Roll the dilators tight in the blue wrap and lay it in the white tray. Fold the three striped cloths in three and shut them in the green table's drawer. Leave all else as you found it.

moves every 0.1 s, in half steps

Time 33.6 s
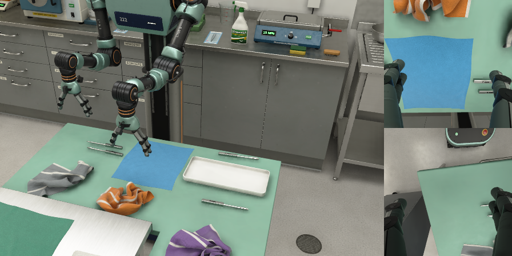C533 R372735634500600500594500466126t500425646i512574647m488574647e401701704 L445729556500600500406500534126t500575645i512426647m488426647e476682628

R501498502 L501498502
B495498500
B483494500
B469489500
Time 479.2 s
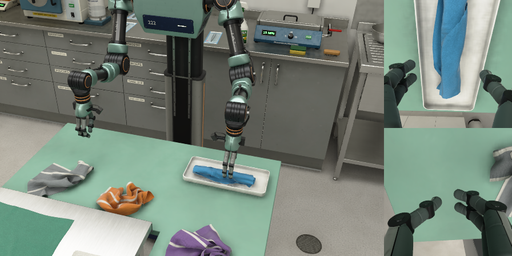C533 R395738594500600500471500404018t500482646i512517646m488517646e417695669 L540743549500600500529500596102t500560646i512441647m488441647e554689627

L497502499
L497500499
L497500497497502499500
L497500497
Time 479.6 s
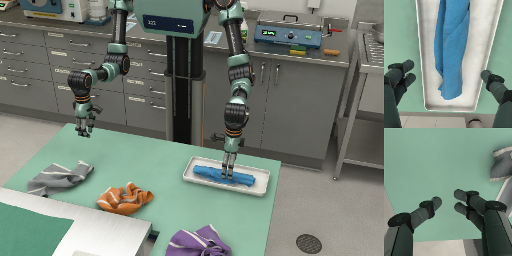C533 R395738594500600500471500404018t500482646i512517646m488517646e417695669 L540744548500600500529500596104t500561646i512440647m488440646e553688627

L497500497500500500500
L497500497
L497500497
L497500499
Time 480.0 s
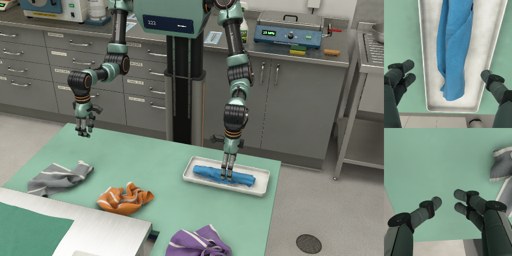C533 R395738594500600500471500404018t500482646i512517646m488517646e417695669 L539744547500600500529500596104t500561646i512440647m488440646e552688626

L497500497
L497500497
L497500499
L497500499
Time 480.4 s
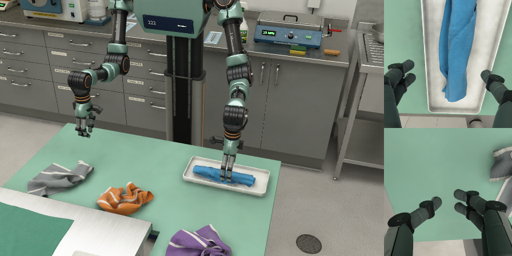C533 R395738594500600500471500404018t500482646i512517646m488517646e417695669 L539745546500600500529500596104t500561646i512440647m488440646e551688625

hold
L498498501
hold
hold
L501500502
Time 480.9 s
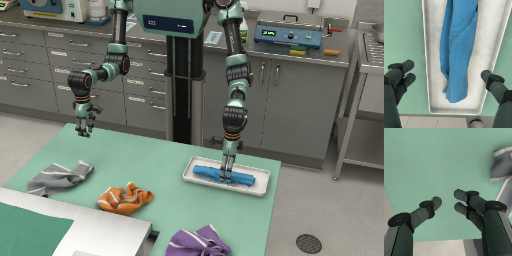C533 R395738594500600500471500404018t500482646i512517646m488517646e417695669 L538745545500600500529500596104t500561646i512440647m488440646e550687624

L501506502
L501516502
L498524501
L498526501
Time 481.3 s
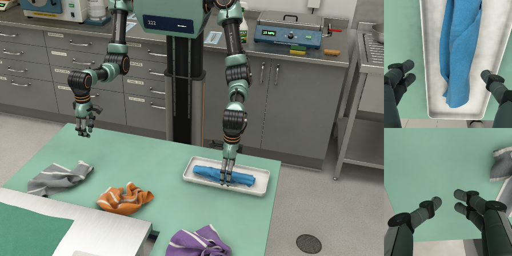C533 R395738594500600500471500404018t500482646i512517646m488517646e417695669 L538749545500600500529500596104t500561646i512440647m488440646e550688624

L500526500
L500526500499500498500
L498524501
L498518501
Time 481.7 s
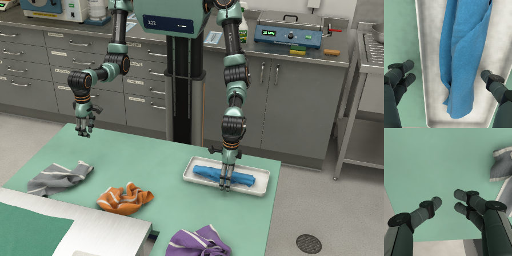C533 R395738594500600500471500404018t500482646i512517646m488517646e417695669 L538755545500600500529500596104t500561646i512440647m488440646e548687624

L501510502
L500502500
hold
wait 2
L498498501
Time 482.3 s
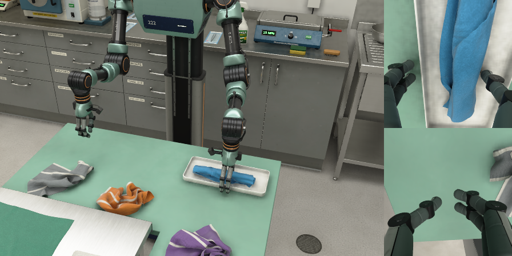C533 R395738594500600500471500404018t500482646i512517646m488517646e417695669 L538756544501600500529500596104t500561646i512440647m488440646e547687623

L497498497
L497496492
L497496492
L496498493
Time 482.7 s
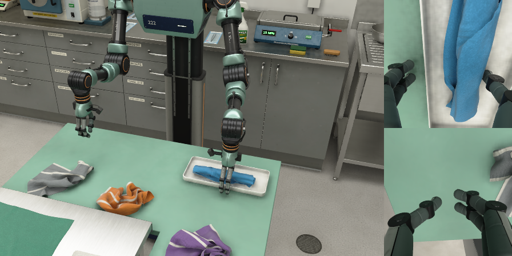C533 R395738594500600500471500404018t500482646i512517646m488517646e417695669 L538756543501600500529500596104t500561646i512440647m488440646e546686621

L495498491
L497498491
L497498492
L495496491
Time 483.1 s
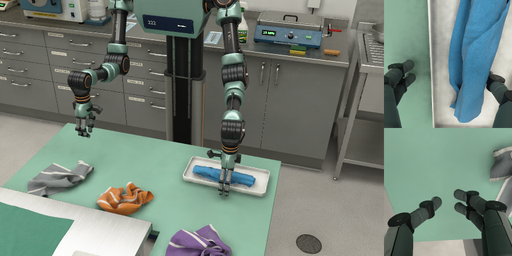C533 R395738594500600499471500404018t500482646i512517646m488517646e417695669 L537756540501600500529500596105t500562645i512440647m488440646e545684619

L495496491t500499500
L495498491
L497498491t500498500
L497496491
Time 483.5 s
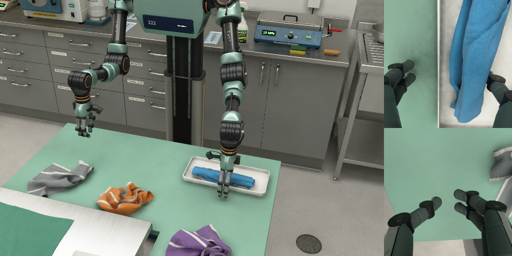C533 R395738594500600500471500404018t500482646i512517646m488517646e417695669 L536756538501600500529500596105t500562645i512440647m488440646e543682616

L497498492
L495496491
L496498493
L498496494
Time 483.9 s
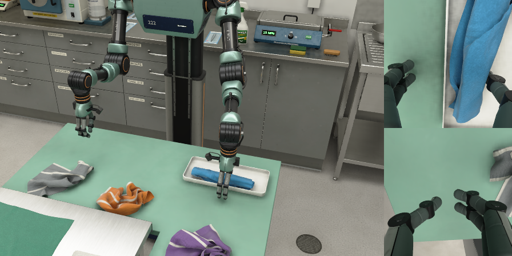C533 R395738594500600499471500404018t500482646i512517646m488517646e417695669 L536756536501600500529500596104t500561645i512440647m488440646e542680614

L499496498
Lt500498501
hold
hold
L498498501
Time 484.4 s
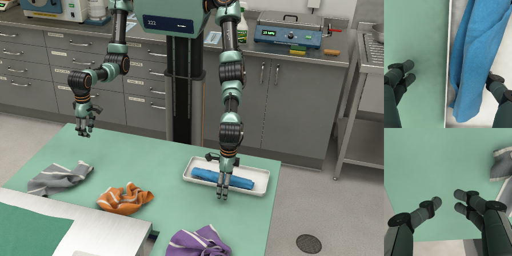C533 R395738594500600499471500404018t500482646i512517646m488517646e417695669 L536756535501600500529500596104t500561646i512440647m488440646e541680613

L497498497
L496498495t500499500
L496498495
L496498495
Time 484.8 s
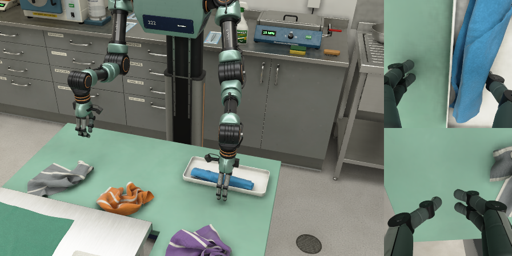C533 R395738594500600500471500404018t500482646i512517646m488517646e417695669 L535757534501600500529500596104t500561646i512440647m488440646e540678611

L496496493
L496496493
L496496495
L497496497t500499500
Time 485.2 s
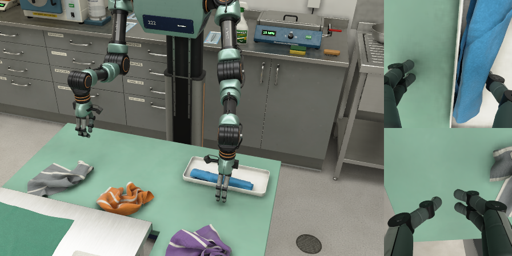C533 R395738594500600499471500404018t500482646i512517646m488517646e417695669 L534756532501600500529500596104t500561646i512440647m488440646e539675609

hold
hold
hold
L503496508
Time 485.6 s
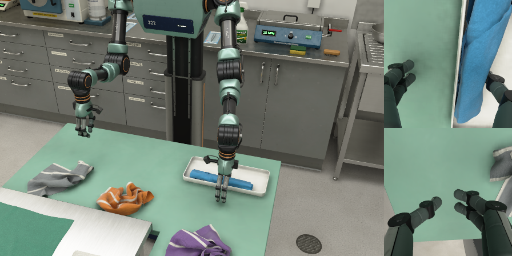C533 R395738594500600499471500404018t500482646i512517646m488517646e417695669 L534756532501600500529500596104t500561646i512440647m488440646e539675608

L504492511
L505482515
L504472518t500501500
L505464515
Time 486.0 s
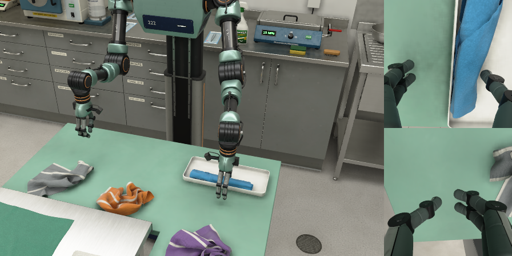C533 R395738594500600500471500404018t500482646i512517646m488517646e417695669 L535753534501600500529500596103t500560646i512440647m488440646e541679612

L504458511
L502454506
L499456504
L499460503
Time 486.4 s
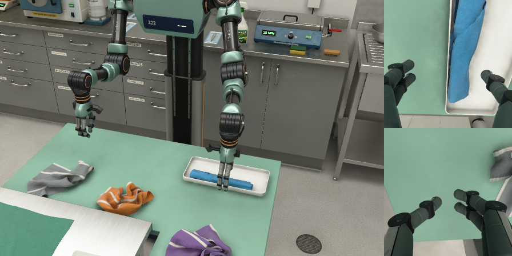C533 R395738594500600500471500404018t500482646i512517646m488517646e417695669 L535745535501600500529500596104t500561646i512440647m488440646e544681615

L499464503
L501472502
L501482502
L501490504
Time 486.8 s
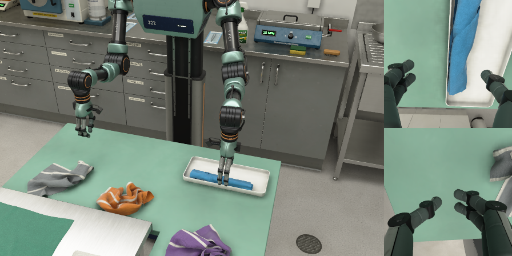C533 R395738594500600500471500404018t500482646i512517646m488517646e417695669 L535739535501600500529500596104t500561646i512440647m488440646e544681615

hold
hold
hold
Rt500496500i500504500m500504500 L494496506t500491500i500508500m500509500
R500498500 L487494511498496501500t500488500i500512500m500513500
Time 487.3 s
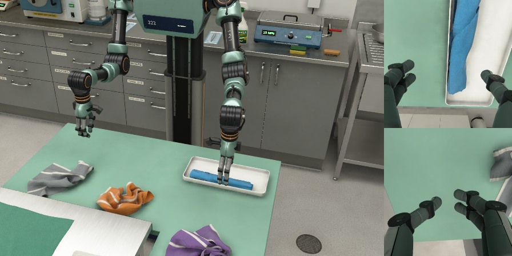C533 R395738594500600500471500404019t500481646i512517647m488518646e417695669 L535739535501600500529500596101t500560646i512441647m488442646e545681615

R501496497 L475490521498490501500t500489500i500512500m500513500
R503494495 L464488531500486500500t500493500i500512500m500512500
R504492494 L451484537500480500500t500496500i500512500m500512500
R506490492 L443482543500476500500t500496500i500512500m500512500
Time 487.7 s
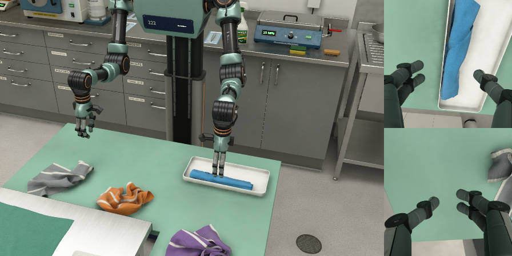C533 R396737593500600500471500404026t500478646i512521647m488521646e417694668 L530737540500600499522501598077t500549646i512455647m488456646e542685619

R507490489 L436482543501472502500t500494500i500512500m500512500
R506490487 L437482538501472502500t500492500i500512500m500512500
R506490487 L439484533502468499500t500491500i500512500m500512500
R505490490 L443488525502466499500t500489500i500512500m500511500
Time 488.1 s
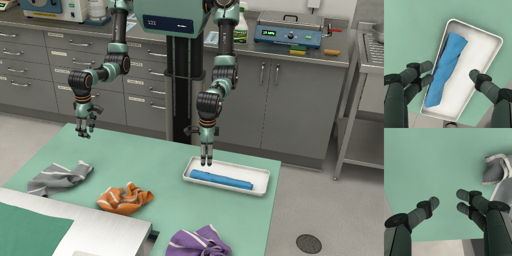C533 R397735590500600500471500404026t500478646i512521647m488521646e418693665 L515733548500600499498501600053t500541646i512470647m488471647e534689625

R506488487 L444490523500466500500t500488500i500505500m500505500
R506488487500498500500 L446490522500466500500t500488500i500505500m500504500
R507490489 L450490521500468500500t500488500
R507490489 L451490519500466500500t500494499i500507499m500507499
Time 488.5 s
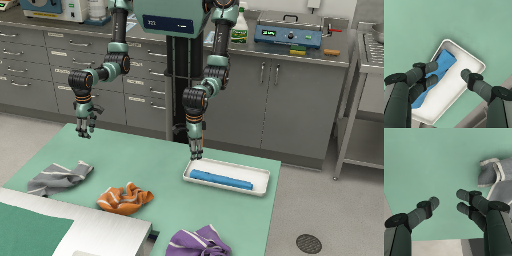C533 R398733587500600500472500404026t500478646i512521647m488521646e419691662 L503732553500600500473500596032t500527646i512478647m488478646e525690628

R506488487 L455490515500466500500t500497500i500501500m500501500
R508488487 L458492512500466500500t500494498i500505499m500504499
R507490489 L465494510500470500500t500498500i500498500m500498500
R505492490 L471496508500472500500
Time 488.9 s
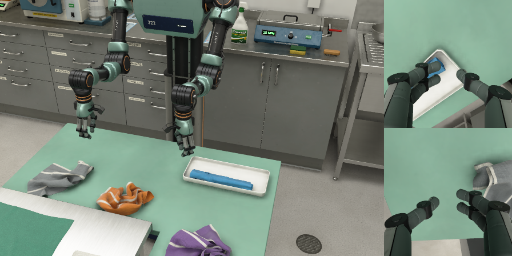C533 R400731583500600500472500404026t500478646i512521647m488521646e420689659 L494730555501600500451500587023t500521645i512481646m488481646e518689629

R506492492 L479496505500478500500m500498501
R504494494 L484496503501482502500
R503494497 L492498503498488501500
R502496499 L496498501498492501500
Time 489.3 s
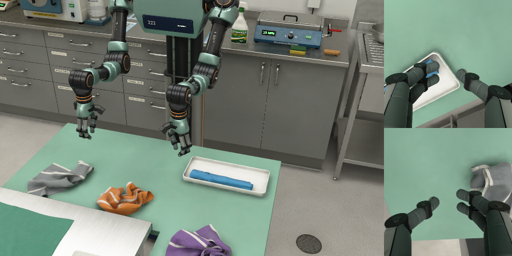C533 R400730582500600500472500404026t500478646i512521647m488521646e420688658 L491730555500600500439500579026t500522645i512479646m488479647e515689629

R503496501
hold
hold
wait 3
R500498500
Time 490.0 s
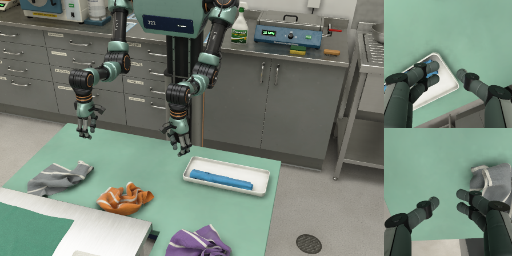C533 R401730582500600500472500404026t500478646i512521647m488521646e420688658 L490730555500600500438500578026t500522645i512479646m488479647e515689630

hold
hold
hold
B501497500
B501488500
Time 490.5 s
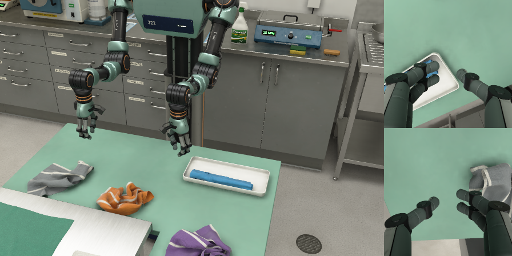C533 R401730581500600500472500404026t500478646i512521647m488521646e420688657 L490730555500600500438500578026t500522645i512479646m488479647e515689630

B502474499
B502460499
R485502507 B503449499
B504441499
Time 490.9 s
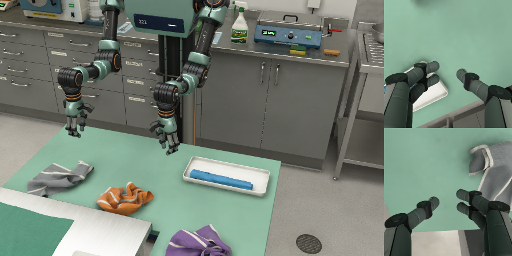C533 R386730585500600500472500404026t500478646i512521647m488521646e404688661 L476730558500600500438500578026t500522645i512479646m488479647e499689633

B505438498
B504437498
B504438498
B504445499
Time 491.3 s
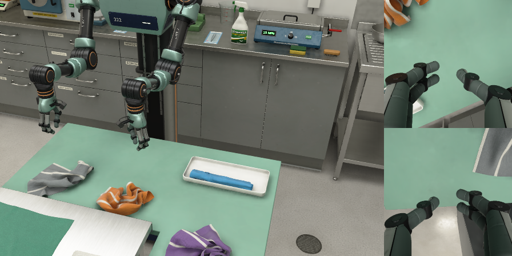C533 R362731591500600500471500404026t500478646i512521647m488521646e379688667 L451730564500600500438500579026t500522645i512479646m488479647e474689639

B503453499
B502464499
B501477499
hold
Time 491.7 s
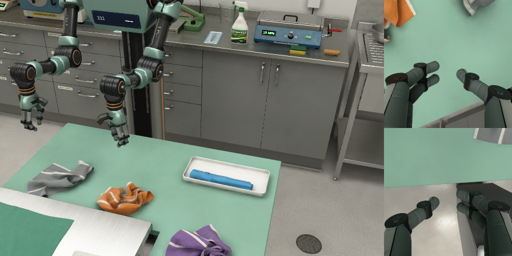C533 R341731596501600500471500404026t500478646i512521647m488521646e363688671 L431730569501600499439501579026t500522645i512479646m488479647e458689642

hold
hold
hold
hold
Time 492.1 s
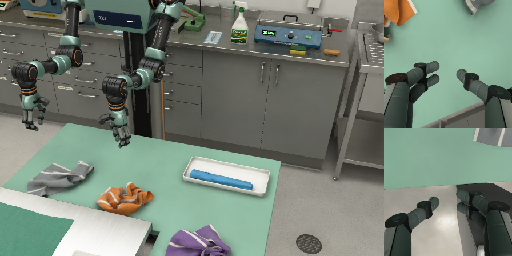C533 R344730595500600500471500404026t500478646i512521647m488521646e363688671 L433730568500600500439500579026t500522645i512479646m488479647e458689642

hold
hold
hold
hold
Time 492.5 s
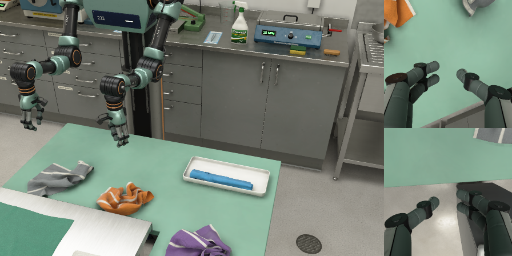C533 R342730596500600500471500404026t500478646i512521647m488521646e363688671 L432730568500600500439501579026t500522645i512479646m488479647e457689642

hold
hold
R502500499i500501500 L496498501500498500500
R507504495500502500500 L492498501500494500500
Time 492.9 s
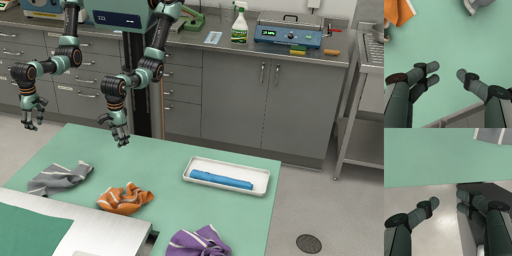C533 R343731595500600500471500404026t500478646i512521647m488521646e363688671 L432730568500600500438500579026t500522645i512479646m488479647e457689642

R518508490500506500500 L487500498500486500500
R526514483500508500500 L482502498500480500500
R532518476500508500500 L477502495500476500500
R535518473499510498500 L473502495500474500500
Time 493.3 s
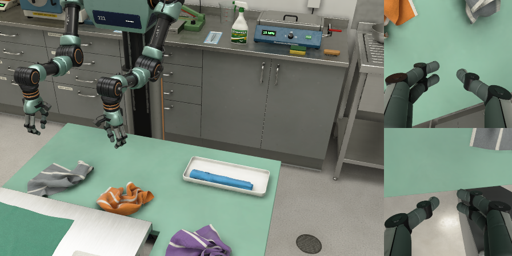C533 R347734591500600500466500406026t500478646i512522647m488521646e366686668 L428731567500600500428500570026t500522645i512479646m488479647e455687641

R537520472497510499500 L471502495500472500500
R536522475497510499500 L471502495500472500500
R535520473500510500500 L471502495500472500500
R535520473500510500500 L471502495498472501500
